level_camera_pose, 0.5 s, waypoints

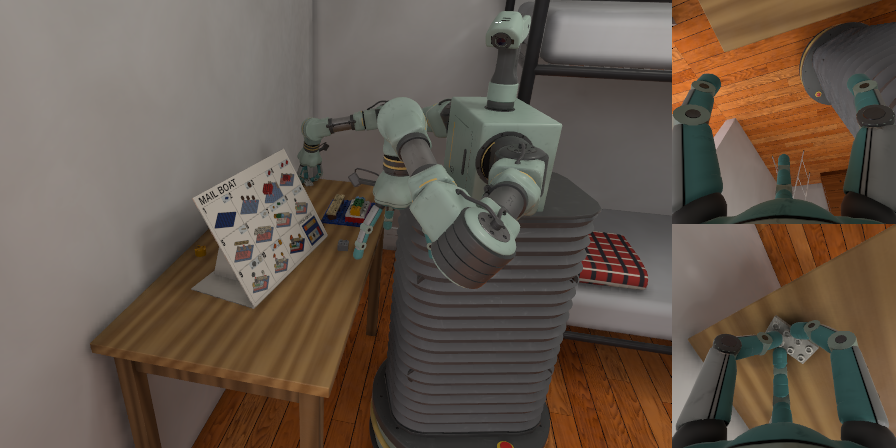R -102 695 1801, -13 94 33, 32 35 -88, 18, tips 0 -11 142, 20 6 145, -19 5 146. L 121 456 840, 0 100 0, -3 0 100, 142, tips 0 82 147, 71 -41 147, -71 -41 147. Base. Camera 714, 1 44 90, 100 -2 0
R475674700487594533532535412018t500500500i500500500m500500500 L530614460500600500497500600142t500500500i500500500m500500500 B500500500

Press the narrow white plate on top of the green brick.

R475670700487594533532535412003i486497494m515498494
